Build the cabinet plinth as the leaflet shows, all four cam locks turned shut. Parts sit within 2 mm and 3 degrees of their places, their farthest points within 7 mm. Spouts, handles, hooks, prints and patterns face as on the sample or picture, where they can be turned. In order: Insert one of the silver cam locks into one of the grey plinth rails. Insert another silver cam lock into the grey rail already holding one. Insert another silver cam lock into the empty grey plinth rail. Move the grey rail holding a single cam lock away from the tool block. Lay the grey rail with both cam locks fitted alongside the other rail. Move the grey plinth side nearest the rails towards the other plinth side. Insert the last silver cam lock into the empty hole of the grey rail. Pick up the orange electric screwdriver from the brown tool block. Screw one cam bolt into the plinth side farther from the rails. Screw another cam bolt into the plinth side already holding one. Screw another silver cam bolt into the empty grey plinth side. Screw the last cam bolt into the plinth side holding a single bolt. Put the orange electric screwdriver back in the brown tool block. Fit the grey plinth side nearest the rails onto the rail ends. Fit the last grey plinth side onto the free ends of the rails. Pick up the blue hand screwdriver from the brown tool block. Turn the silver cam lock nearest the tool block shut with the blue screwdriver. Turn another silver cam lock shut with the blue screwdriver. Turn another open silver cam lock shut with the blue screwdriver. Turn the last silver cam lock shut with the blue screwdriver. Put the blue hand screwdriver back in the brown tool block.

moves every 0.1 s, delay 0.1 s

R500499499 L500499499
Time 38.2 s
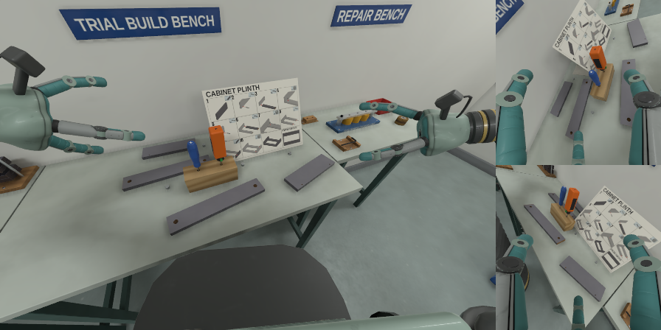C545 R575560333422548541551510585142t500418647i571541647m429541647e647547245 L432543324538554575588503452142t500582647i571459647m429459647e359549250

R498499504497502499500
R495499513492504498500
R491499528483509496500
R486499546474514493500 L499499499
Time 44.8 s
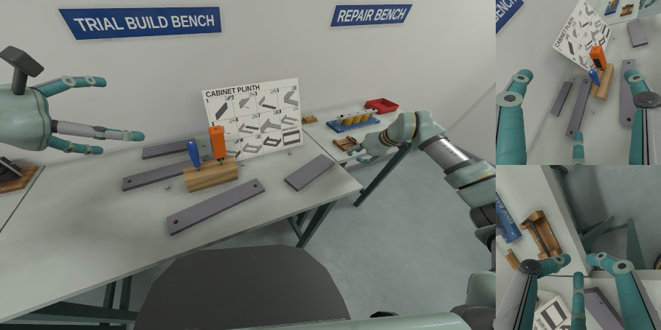C545 R617615382495588548443537426028t500478646i519511647m481511647e631574285 L432543323538554575588503452142t500582647i571459647m429459647e359549250

R500491499e498496502 L500492499e500494502
R500483499e498488502 L500483499e500486502
R500474499e498480502 L500474499e501478503
R500468498e499474502 L500468498e501474505
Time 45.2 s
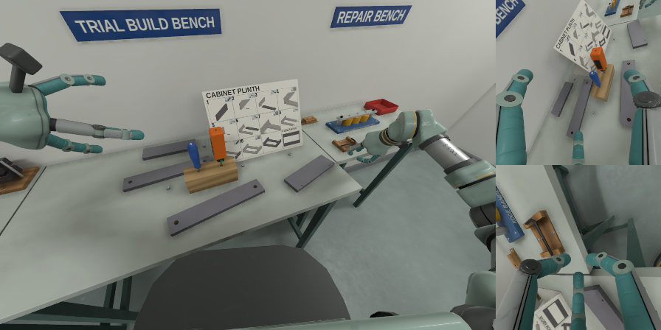C545 R617614382496588548443537426028t500478646i519511647m481511647e631575285 L432542323538554575588503452142t500582647i571459647m429459647e359549250

R500469498e499474502 L500470498e501474504
R500471499e499475502 L500472498e501475504
R499476499e498478502 L500477499e500478502
R499476499e498477502 L500476499e500477501
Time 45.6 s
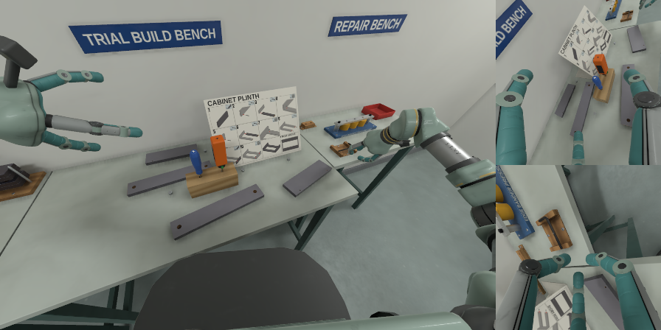C545 R617613382496588548443537426028t500478646i519511647m481511647e631574285 L432541323538554575588503452142t500582647i571459647m429459647e359548251

R499474499e498476502 L500474499e500475501
R500473499e498475502 L500473499e500475501
R500472499e498474502 L499473498e500474501
R500472499e498473502 L499472499e500473501
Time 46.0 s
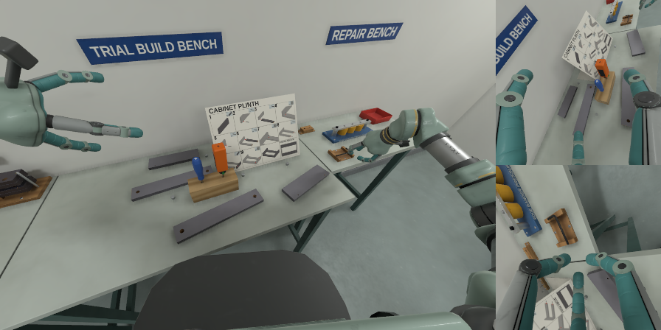C545 R617613382495588548443537426028t500478646i519511647m481511647e631574285 L432541323538554575588503452142t500582647i571459647m429459647e359548251

R500474499e498474501 L500475499e500473498
R500481499e498479501 L500481499e499478497
Le499488498
hold
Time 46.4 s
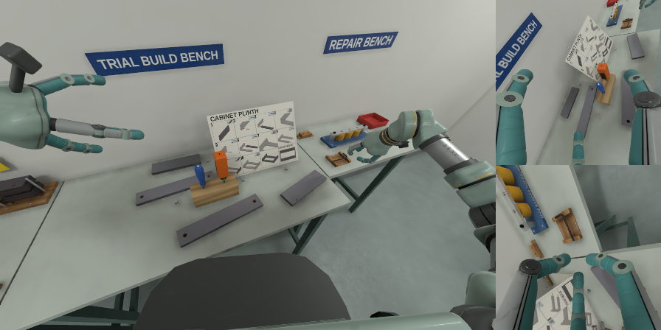C545 R617614382495588548443537426028t500478646i519511647m481511647e631575285 L432543323538554575588503452142t500582647i571459647m429459647e359549250

hold
hold
hold
hold
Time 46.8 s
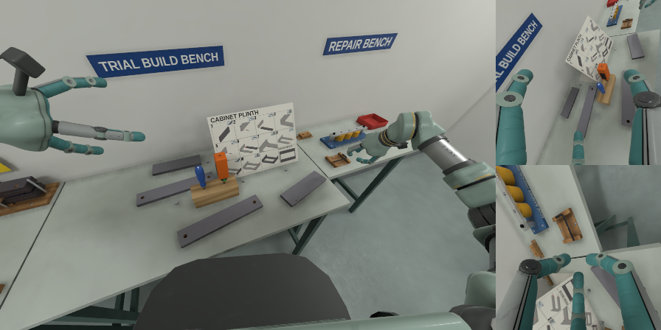C545 R617615382495588548443537426028t500478646i519511647m481511647e631575285 L432543323538554575588503452142t500582647i571459647m429459647e359549249

B500501501
B500507509
B499520525
B498534543
B497545557
